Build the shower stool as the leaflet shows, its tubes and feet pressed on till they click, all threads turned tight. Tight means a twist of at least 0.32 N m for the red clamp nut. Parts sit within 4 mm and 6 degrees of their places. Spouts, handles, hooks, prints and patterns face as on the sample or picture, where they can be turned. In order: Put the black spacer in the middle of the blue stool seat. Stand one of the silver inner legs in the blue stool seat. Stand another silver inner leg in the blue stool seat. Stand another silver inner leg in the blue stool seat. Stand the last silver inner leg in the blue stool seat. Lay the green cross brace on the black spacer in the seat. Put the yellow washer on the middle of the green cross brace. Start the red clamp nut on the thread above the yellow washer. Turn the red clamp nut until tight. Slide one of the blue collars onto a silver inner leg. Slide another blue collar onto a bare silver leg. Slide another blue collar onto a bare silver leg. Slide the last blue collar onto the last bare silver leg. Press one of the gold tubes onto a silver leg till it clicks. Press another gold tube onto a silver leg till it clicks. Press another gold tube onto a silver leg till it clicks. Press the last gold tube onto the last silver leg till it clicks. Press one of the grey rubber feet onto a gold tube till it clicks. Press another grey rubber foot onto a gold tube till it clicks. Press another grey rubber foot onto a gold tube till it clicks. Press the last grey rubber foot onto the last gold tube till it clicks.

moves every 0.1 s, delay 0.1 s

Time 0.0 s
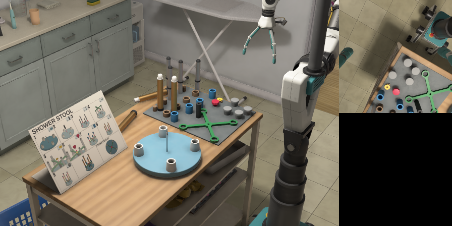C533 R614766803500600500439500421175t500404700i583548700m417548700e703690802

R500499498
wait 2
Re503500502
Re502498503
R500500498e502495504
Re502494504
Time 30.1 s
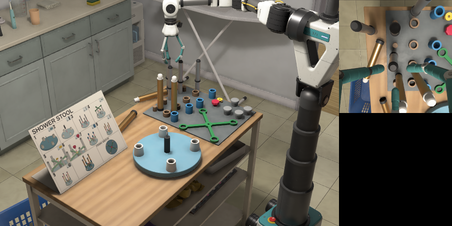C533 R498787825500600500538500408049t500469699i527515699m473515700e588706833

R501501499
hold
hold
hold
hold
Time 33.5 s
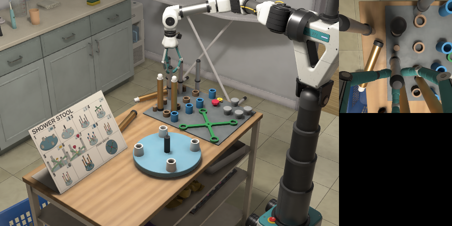C533 R497802825500600499538499408018t500486698i515510699m488508699e586710832

Rt500523491i468480484m531481484
Rt500523491i467478483m533480483
Rt500524491i466478483
Ri466478482m533479482
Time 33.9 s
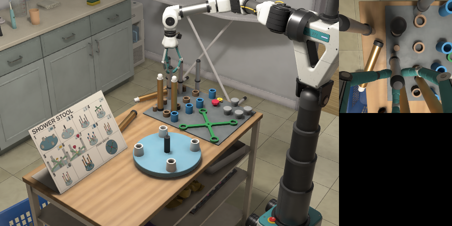C533 R497802825500600499538499408018t500486698i515510699m488508699e586710832

R501496499
R501488499m533480483
R501477499i466479483e500497500
R502461499e501495501
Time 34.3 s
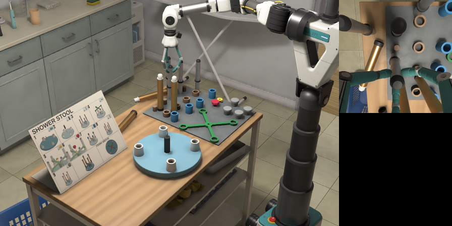C533 R497799825500600499538499408018t500486698i515509699m488508699e586709832

R502448499e500493501
R502438499t500526490i464478481m535479481e499489501
R501432498t500529488i460475478m539476478e495486500
R500430496t500532486i456473474m543474474e493485499
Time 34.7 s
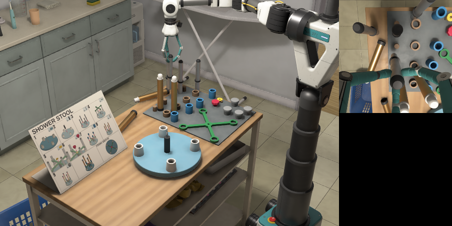C533 R497777825500600499538499408018t500486698i515509699m488508699e588705833

R499430493t500534484i454472472m545473472e490485498
R498431487
R496434480t500534485e482476496
R493439469
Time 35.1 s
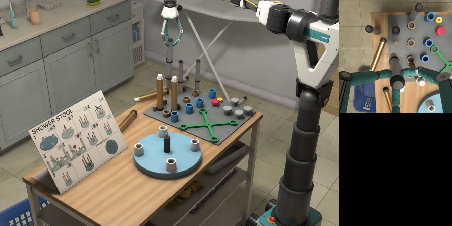C533 R497756822499600499538499408017t500487697i515510699m488508699e585700833

R490448458i453471471e475461490
R486462447e475461488
R484475439
R483489434
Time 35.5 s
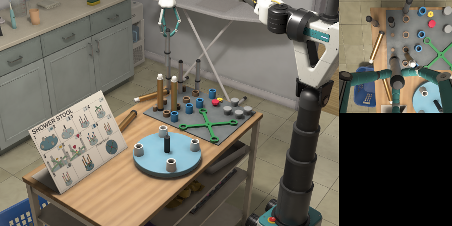C533 R492741804500600500538500408017t500487697i515509699m488508699e578688829

R482500433
R483510434
R483515435
R484518435
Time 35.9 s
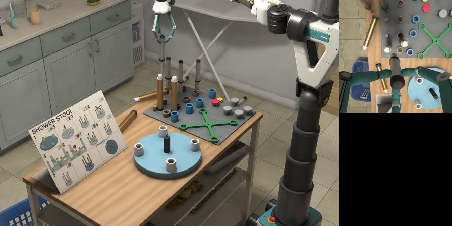C533 R485745781500600500538500408017t500487697i515509699m488508699e565688823

R484519435
R484519435t500527489i461476478m537477479
R484519436t500522492i466478482m532480483
R484519436
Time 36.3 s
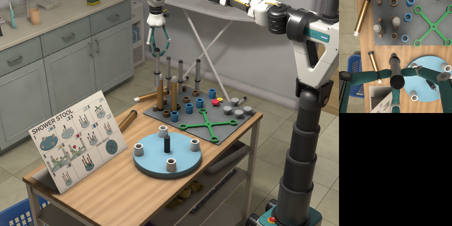C533 R480751762500600500538500408018t500486698i515509699m488508699e552692813

R484519436m533480483
R484519436
R484519436e466512459
R485519436e468511456
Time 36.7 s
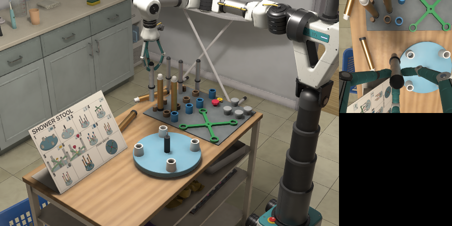C533 R474759740501600499538499408018t500486698i515509699m488508699e540698800

R485518436i466479482m532481483e471510455
R485519437
R484519437
R484519437
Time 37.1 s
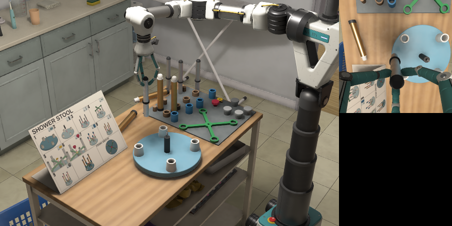C533 R468766718501600499538499408018t500486698i515509699m488508699e530701783

R485519437
R486521442
R489524450
R493525467
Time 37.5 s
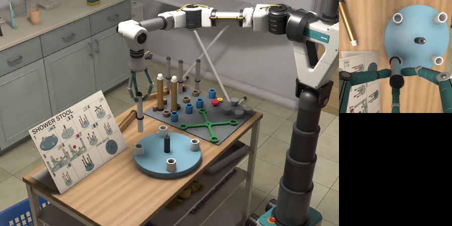C533 R462775696501600500538499408018t500486698i515509699m488508699e523705764

R497523482
R500515494
hold
hold
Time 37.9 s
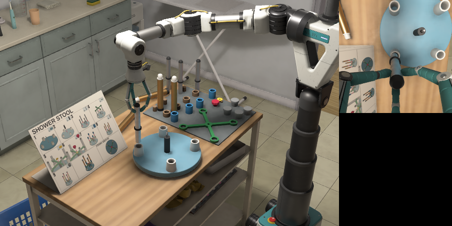C533 R461780693500600499538499408018t500486698i515509699m488508699e523708759

hold
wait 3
R503498501
hold
R503497501
